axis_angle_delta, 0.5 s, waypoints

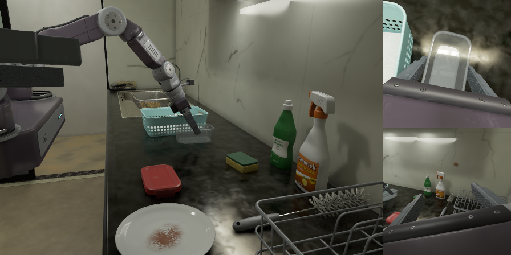R 248 -400 354, 96 27 -7, 28 -92 29, 110. L 623 285 57, 48 -3 -88, -7 -100 0, 90. Camera 302 -736 377, 28 92 -29, 96 -28 2

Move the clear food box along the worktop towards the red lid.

right position: 0.0 0.0 0.0
left position: -3.6 -3.7 1.5; rotation: -0.01 -0.02 -1.00 14.9; gripper: 8.5
